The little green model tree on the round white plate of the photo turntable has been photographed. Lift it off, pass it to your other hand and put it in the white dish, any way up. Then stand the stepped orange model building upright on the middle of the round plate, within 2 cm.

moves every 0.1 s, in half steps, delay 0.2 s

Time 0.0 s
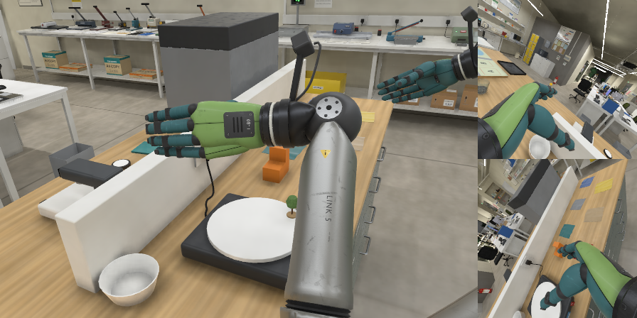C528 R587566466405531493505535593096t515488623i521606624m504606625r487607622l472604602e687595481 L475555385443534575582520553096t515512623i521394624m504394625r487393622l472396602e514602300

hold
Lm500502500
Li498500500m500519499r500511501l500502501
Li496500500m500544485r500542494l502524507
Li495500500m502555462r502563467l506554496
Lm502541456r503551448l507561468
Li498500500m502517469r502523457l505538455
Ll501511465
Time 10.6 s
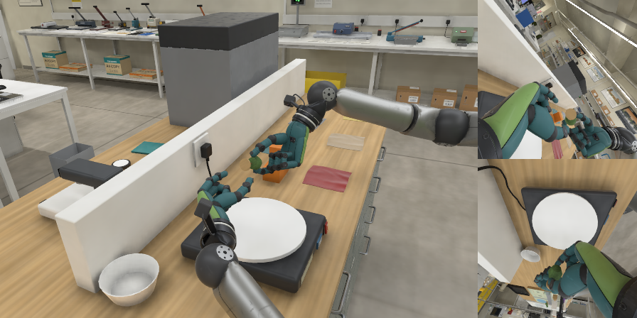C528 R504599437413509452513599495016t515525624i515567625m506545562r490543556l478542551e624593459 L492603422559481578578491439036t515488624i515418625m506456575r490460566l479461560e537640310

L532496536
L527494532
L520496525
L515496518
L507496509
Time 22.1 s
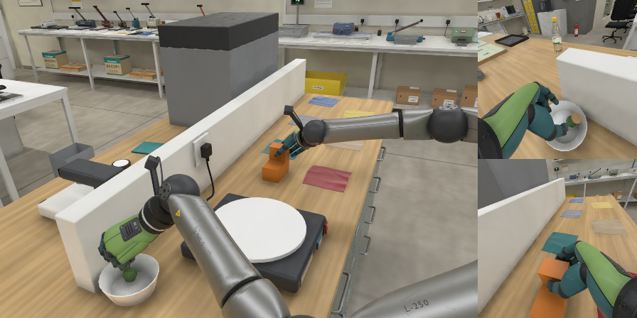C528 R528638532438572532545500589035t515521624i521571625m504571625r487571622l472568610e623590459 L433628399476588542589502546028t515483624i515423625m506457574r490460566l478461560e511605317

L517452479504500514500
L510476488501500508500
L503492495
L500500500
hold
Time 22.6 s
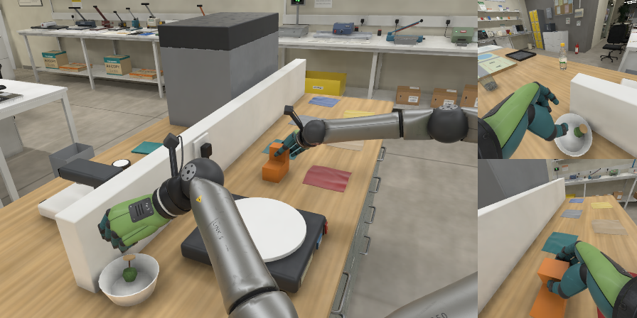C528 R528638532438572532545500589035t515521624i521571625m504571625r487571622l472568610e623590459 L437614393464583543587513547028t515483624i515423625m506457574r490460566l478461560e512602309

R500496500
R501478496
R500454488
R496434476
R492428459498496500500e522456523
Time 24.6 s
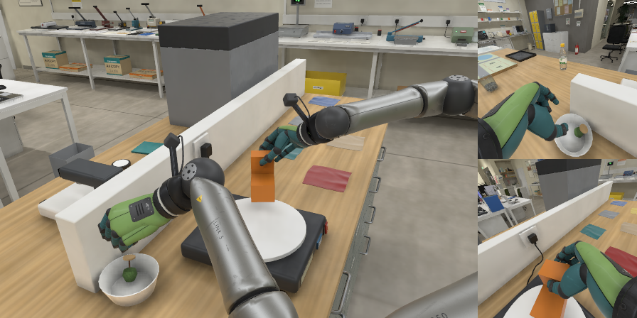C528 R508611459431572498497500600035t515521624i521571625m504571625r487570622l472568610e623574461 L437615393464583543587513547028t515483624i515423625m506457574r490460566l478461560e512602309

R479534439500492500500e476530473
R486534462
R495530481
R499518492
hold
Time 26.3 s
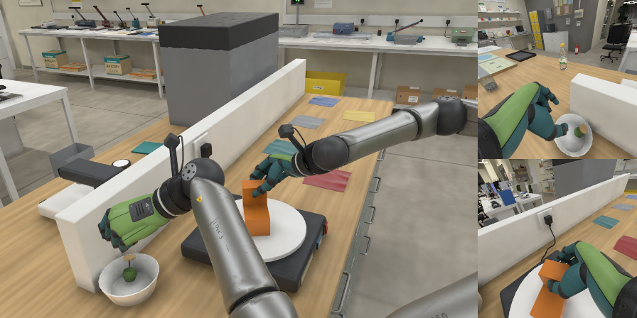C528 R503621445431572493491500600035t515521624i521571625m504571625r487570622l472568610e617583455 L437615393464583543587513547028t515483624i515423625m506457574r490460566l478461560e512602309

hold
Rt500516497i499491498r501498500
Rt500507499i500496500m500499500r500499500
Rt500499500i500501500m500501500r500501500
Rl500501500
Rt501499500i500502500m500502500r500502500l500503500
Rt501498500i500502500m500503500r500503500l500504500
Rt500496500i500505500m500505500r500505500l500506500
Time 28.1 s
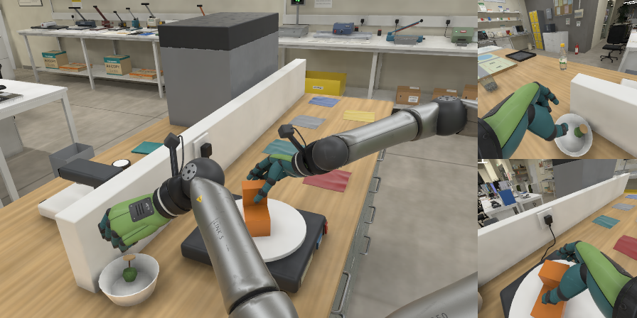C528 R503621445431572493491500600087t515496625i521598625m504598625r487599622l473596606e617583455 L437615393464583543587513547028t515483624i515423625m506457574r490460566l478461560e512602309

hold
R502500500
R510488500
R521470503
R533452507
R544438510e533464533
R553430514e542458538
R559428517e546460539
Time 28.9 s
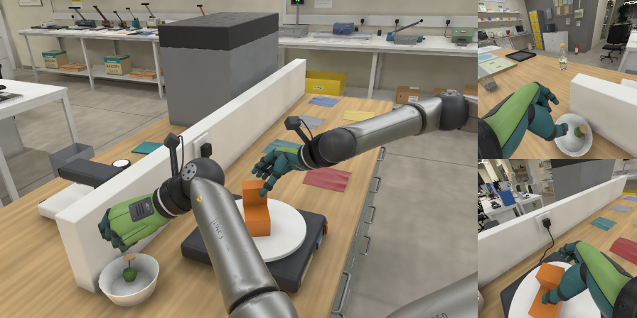C528 R508613445431572494491500600087t515496625i521598625m504598625r487599622l473596606e622578460 L437615393464583543587513547028t515483624i515423625m506457574r490460566l478461560e512602309

R562432519e550464537
R560436521e552466535
R552448520e547472527
R541462516
R524478511
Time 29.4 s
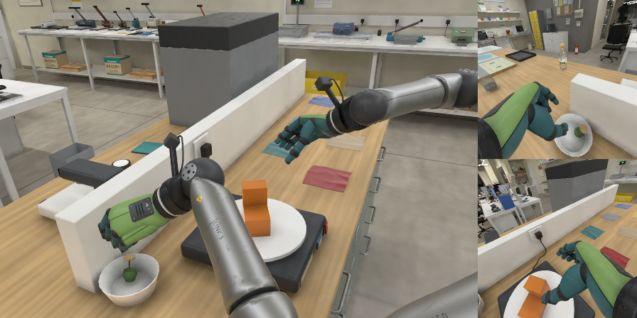C528 R523596450431572494491500600087t515496625i521598625m504598625r487599622l473596606e633570469 L437615393464583543587513547028t515483624i515423625m506457574r490460566l478461560e512602309

hold
R500500500
hold
hold
hold
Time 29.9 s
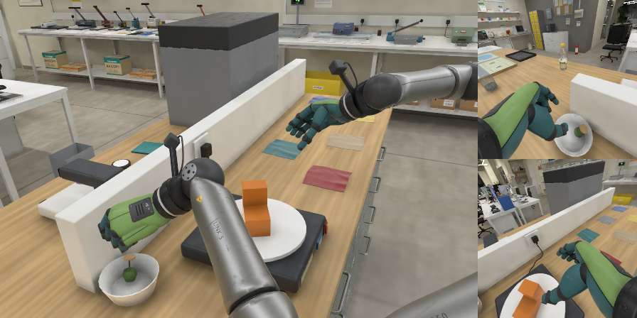C528 R529590452431572493491500600087t515496625i521598625m504598625r487599622l473596606e638567472 L437615393464583543587513547028t515483624i515423625m506457574r490460566l478461560e512602309

hold
hold
hold
hold
hold
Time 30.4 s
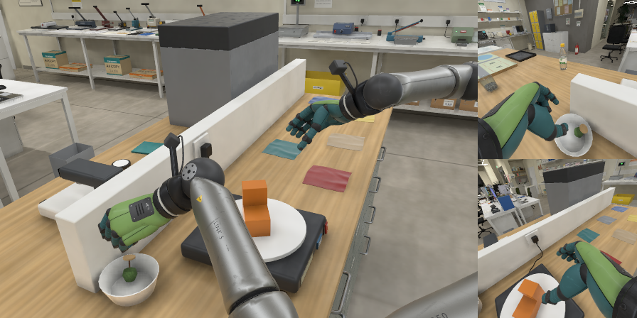C528 R529590452431572493491500600087t515496625i521598625m504598625r487599622l473596606e638567472 L437615393464583543587513547028t515483624i515423625m506457574r490460566l478461560e512602309

done
